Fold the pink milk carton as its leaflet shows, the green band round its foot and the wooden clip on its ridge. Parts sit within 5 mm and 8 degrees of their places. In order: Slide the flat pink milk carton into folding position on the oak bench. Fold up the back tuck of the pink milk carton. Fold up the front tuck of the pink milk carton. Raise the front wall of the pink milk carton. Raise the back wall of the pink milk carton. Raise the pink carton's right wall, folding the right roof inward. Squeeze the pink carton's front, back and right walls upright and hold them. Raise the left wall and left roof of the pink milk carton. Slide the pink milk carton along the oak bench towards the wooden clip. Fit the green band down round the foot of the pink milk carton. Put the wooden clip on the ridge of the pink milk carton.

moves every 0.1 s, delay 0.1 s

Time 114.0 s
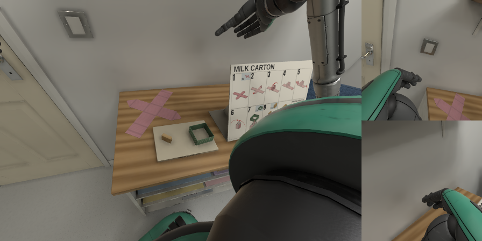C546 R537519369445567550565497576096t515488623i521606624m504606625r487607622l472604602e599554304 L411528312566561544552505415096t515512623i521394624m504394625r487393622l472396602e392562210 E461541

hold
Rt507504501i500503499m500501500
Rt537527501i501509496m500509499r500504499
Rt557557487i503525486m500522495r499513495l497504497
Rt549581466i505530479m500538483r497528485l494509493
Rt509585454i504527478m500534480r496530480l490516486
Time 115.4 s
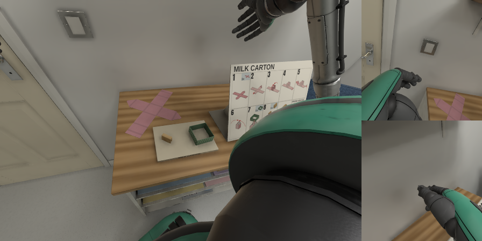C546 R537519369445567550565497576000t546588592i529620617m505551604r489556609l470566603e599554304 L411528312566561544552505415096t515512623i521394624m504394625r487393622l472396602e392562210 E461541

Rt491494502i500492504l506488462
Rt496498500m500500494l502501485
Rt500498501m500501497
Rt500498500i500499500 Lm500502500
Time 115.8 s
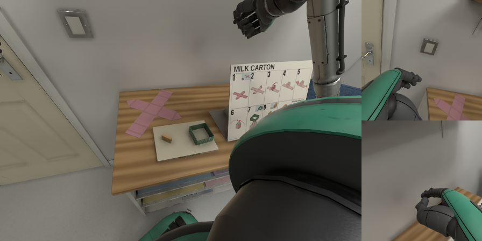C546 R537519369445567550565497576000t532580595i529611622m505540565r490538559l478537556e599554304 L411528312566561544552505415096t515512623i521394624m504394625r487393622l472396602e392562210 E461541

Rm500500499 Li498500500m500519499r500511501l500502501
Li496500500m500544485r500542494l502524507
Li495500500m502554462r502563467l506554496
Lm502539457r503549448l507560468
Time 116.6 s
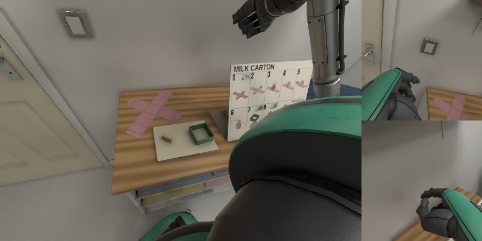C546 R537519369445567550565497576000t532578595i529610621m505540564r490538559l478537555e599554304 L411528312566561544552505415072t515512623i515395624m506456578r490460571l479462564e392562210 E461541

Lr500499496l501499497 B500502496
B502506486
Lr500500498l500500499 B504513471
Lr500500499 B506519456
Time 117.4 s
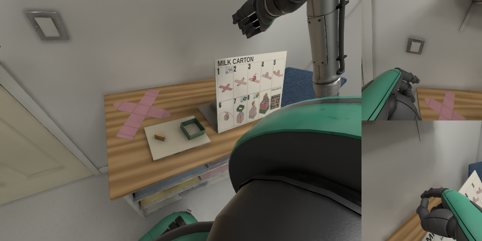C546 R537519369445567550565497576000t532578595i529610621m505540564r490538559l478537555e599554301 L411528312566561544552505415072t515512623i515394624m506456575r490460566l479461560e390562213 E461541

B512533424
B511532426
B510529431
B508526440
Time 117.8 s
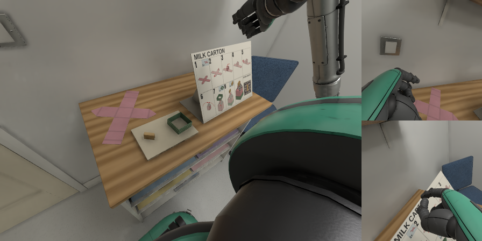C546 R537519369445567550565497576000t532578595i529610621m505540564r490538559l478537555e600554301 L411528312566561544552505415072t515512623i515394624m506456575r490460566l479461560e391562212 E461541

B507521451
B505516465
B503509479
hold
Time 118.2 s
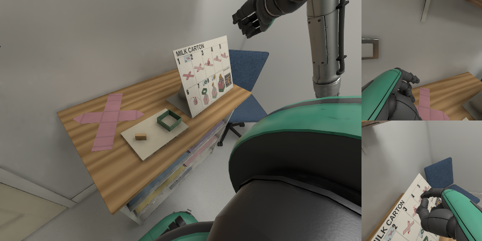C546 R537519369445567550565497576000t532578595i529610621m505540564r490538559l478537555e599554304 L411528312566561544552505415072t515512623i515394624m506456575r490460566l479461560e392562211 E461541

hold
hold
hold
hold
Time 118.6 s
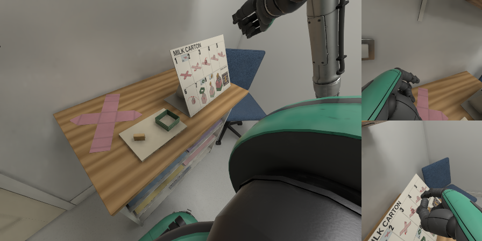C546 R537519369445567550565497576000t532578595i529610621m505540564r490538559l478537555e599554304 L411528312566561544552505415072t515512623i515394624m506456575r490460566l479461560e392562210 E461541

E501500
E514500
E542500
E576499
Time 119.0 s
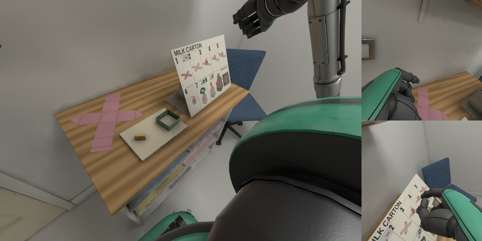C546 R541519368446567551567497574000t532578595i529610621m505540564r490538559l478537555e601554301 L413528314567561542550505414072t515512623i515394624m506456575r490460566l479461560e392562213 E463541

E603499
E614499
E606499
E578499
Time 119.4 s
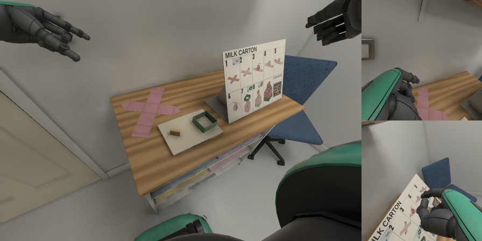C547 R593519340471567569591497542000t532578595i529610621m505540564r490538559l478537555e621553255 L454527341578561512512505401072t515512623i515394624m506456575r490460566l479461560e394561257 E486541

hold
hold
hold
hold
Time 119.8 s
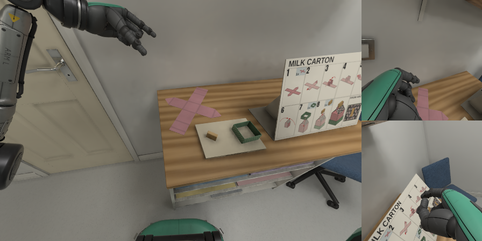C548 R614519318485567573598497522000t532578595i529610621m505540564r490538559l478537555e624553230 L478527348579561496491505400072t515512623i515394624m506456575r490460566l479461560e402561277 E498541

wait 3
L501499500
L503498499499501498500
L508495497498502494500e501501500
L515492495497502490500e501501500
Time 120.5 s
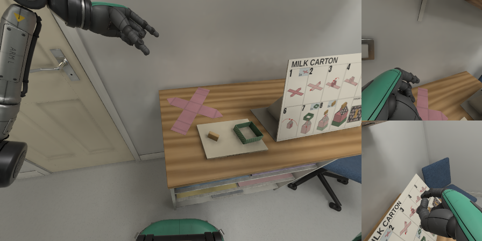C547 R614519318486567573598497522000t532578595i529610621m505540564r490538559l478537555e624553229 L479527348580559494490504401072t515512623i515394624m506456575r490460566l479461560e403561278 E498541

L521488493495503486500e502502501
L525484491493505481500e504503502
L528479489490506477500e505503502
L529475487486507473500e506503502
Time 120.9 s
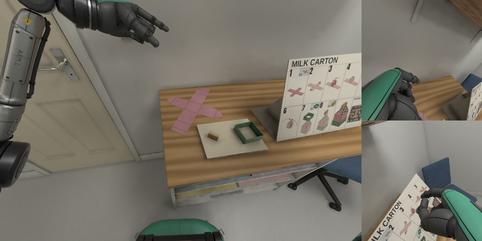C548 R614519318486567573598497522000t532578595i529610621m505540564r490538559l478537555e624553229 L489520344591539485485498401072t515512623i515394624m506456575r490460566l479461560e404562279 E498541

L529470486483508470500e506504502
L526467487479509466500e507505502
L522463489474509463500e508505502
L516461494469510461500e509505502
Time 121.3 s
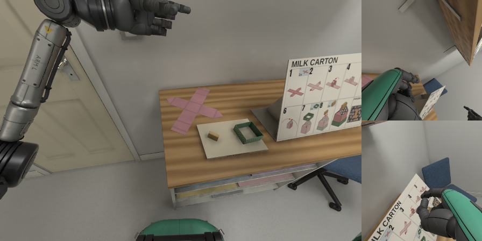C547 R614519318486567573598497522000t532578595i529610621m505540564r490538559l478537555e624553229 L501505338595490470469482407072t515512623i515394624m506456575r490460566l479461560e407564280 E498541

L509462500465511460500e509506503
L503467509460512459500e510506503
L498474519455513458500e511506503
L495483528452513458500e512505504
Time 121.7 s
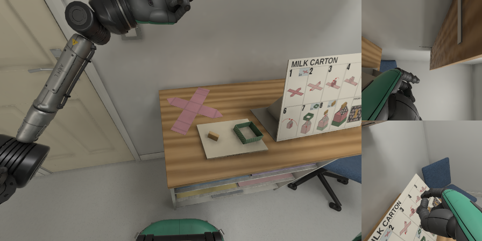C547 R614519318486567573598497522000t532578595i529610621m505540564r490538559l478537555e624553229 L503488340565427480438464430072t515512623i515394624m506456575r490460566l479461560e411565281 E498541

L496495534451512460500
L501503535452510462500
L509508531454509465500
L517513524458507469500
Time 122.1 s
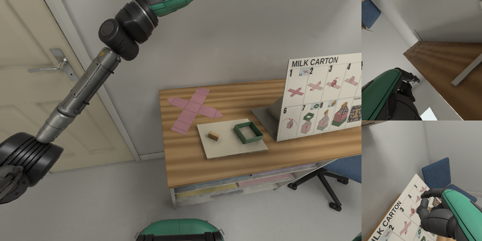C548 R614519318486567573598497522000t532578595i529610621m505540564r490538559l478537555e624553229 L501485355515407534409473467072t515512623i515394624m506456575r490460566l479461560e417566284 E498541

L522517517461505472500e518486514
L525522510463504474500e517482515
L526527504464502476500e517481514
L526533499465500479500e519482513
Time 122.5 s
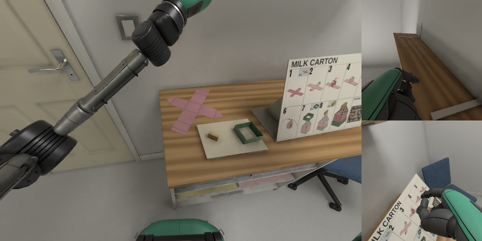C547 R614519318486567573598497522000t532578595i529610621m505540564r490538559l478537555e624553229 L509495364488440579401498484072t515512623i515394624m506456575r490460566l479461560e425560290 E498541

L524537494466497481500e519482512
L520541490468494483500e519482511
L516545486469492485500e518483510
L509552487467490484500e516485507
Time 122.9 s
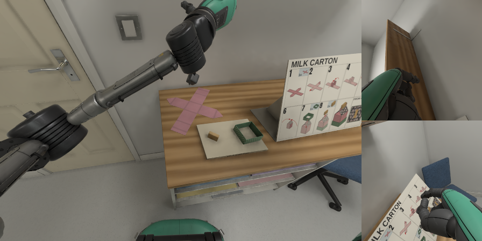C547 R614519318486567573598497522000t532578595i529610621m505540564r490538559l478537555e624553229 L518513362474488596404516476072t515512623i515394624m506456575r490460566l479461560e433553294 E498541

L501563492464487481500e514490505
L493570499461484479500e510495502
L488573503461482477500e506502500
L486567504464481477500e502506499
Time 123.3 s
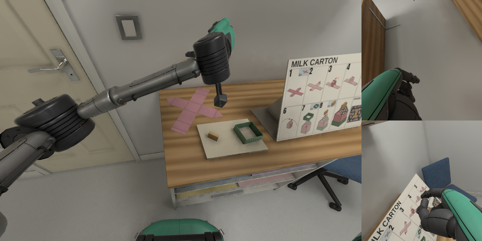C547 R614519318486567573598497522000t532578595i529610621m505540564r490538559l478537555e624553229 L518542360462545580417521449072t515512623i515394624m506456575r490460566l479461560e437551296 E498541

L486561501467482478500e500509498
L488551499471483480500e499508497
L491542497475483483500e499507497
L493535495479485486500e500506498
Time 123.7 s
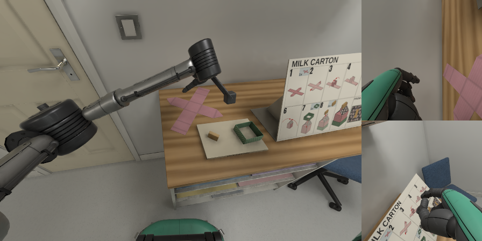C547 R614519318486567573598497522000t532578595i529610621m505540564r490538559l478537555e624553229 L513568358466585540439513422072t515512623i515394624m506456575r490460566l479461560e437554294 E498541

L494527494483488489500e499506498
L495519496487490492500e499504498
L497513497492493495500e499502499
L499506498496496497500
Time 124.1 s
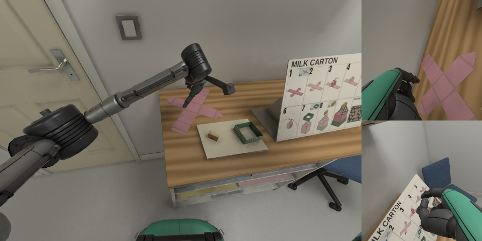C547 R614519318486567573598497522000t532578595i529610621m505540564r490538559l478537555e624553229 L511580356475596514455501411072t515512623i515394624m506456575r490460566l479461560e436556294 E498541

hold
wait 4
L500499500
hold
hold
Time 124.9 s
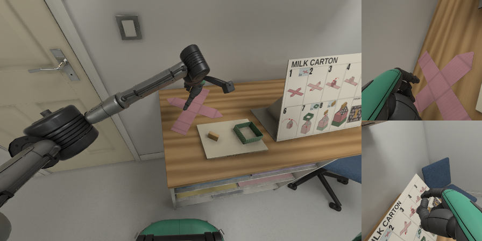C547 R614519318486567573598497522000t532578595i529610621m505540564r490538559l478537555e624553229 L511581355477597511457500410072t515512623i515394624m506456575r490460566l479461560e436556294 E498541

L503505507
L507511516
L512519526500501500500
L515524535
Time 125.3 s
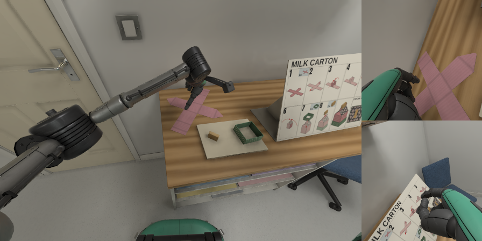C547 R614519318486567573598497522000t532578595i529610621m505540564r490538559l478537555e624553229 L513585361476597511457500410072t515512623i515394624m506456575r490460566l479461560e441556294 E498541

L516527538
L515527537e532486503
L513527531501501499500e529482503
L509525525e526484500
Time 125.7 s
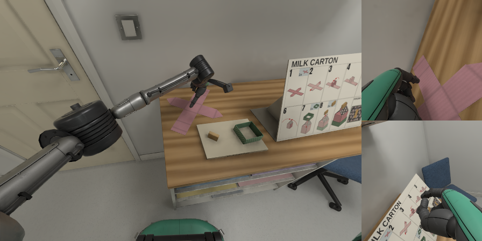C548 R614519318486567573598497522000t532578595i529610621m505540564r490538559l478537555e624553229 L520596376476597510456499410072t515512623i515394624m506456575r490460566l479461560e455551295 E498541

L505520514e517492499
L501513505e506498500
L500507500
hold
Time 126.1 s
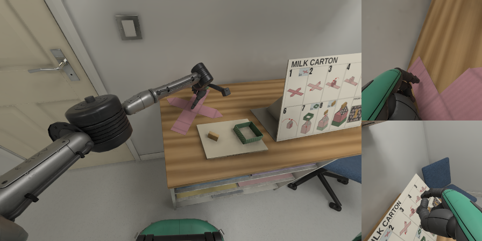C547 R614519318486567573598497522000t532578595i529610621m505540564r490538559l478537555e624553229 L521603380477597511455500410072t515512623i515394624m506456575r490460566l479461560e459549295 E498541

hold
L500500500
hold
L500501500
L499502500
L499504500
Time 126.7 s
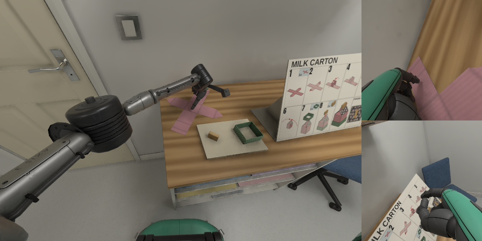C547 R614519318486567573598497522000t532578595i529610621m505540564r490538559l478537555e624553229 L521603380477597511455500410072t515512623i515394624m506456575r490460566l479461560e459550294 E498541

L500505500e501497501
L500505500e501496501
L500504500e501498500
L500505499e501501500
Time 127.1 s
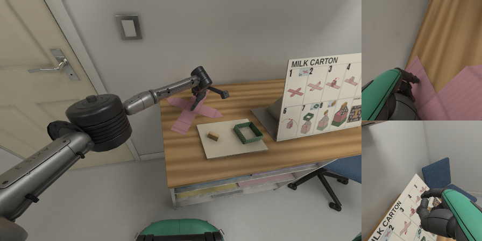C547 R614519318486567573598497522000t532578595i529610621m505540564r490538559l478537555e624553229 L521606380477597511455500410072t515512623i515394624m506456575r490460566l479461560e460549295 E498541

L500505499
L500505500
L500500500
hold
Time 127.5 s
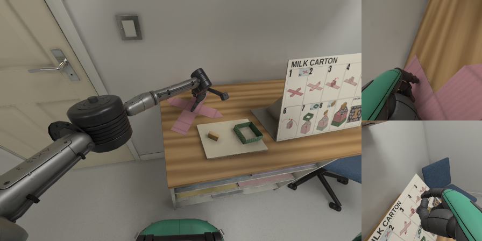C547 R614519318486567573598497522000t532578595i529610621m505540564r490538559l478537555e624554229 L521607380477597512455500410072t514513623i515394624m506456575r490460566l479461560e460549295 E498541

hold
hold
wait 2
L499500500i501501500
L495501499500501501500t501499500
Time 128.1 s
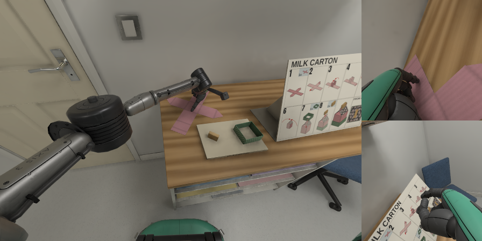C547 R614519318486567573598497522000t532578595i529610621m505540564r490538559l478537555e624553229 L521606380477597512455500410072t515513623i515394624m506456575r490460566l479461560e460549295 E498541

L489502498500502501500
L480503496500504501500
L473503495500506501500
L467503495500508502500
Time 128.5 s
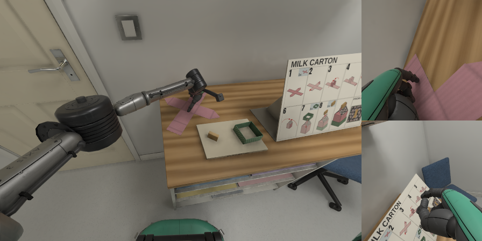C547 R614519318485567573598497522000t532578595i529610621m505540564r490538559l478537555e624554229 L514606379477596514450500413072t516512623i516393623m506456575r490460566l479461560e449551296 E498541

L465503496500510502500i500503501
L466504498500511501500
L470504499500512501500i500504501
L477504499500514501500i501505502
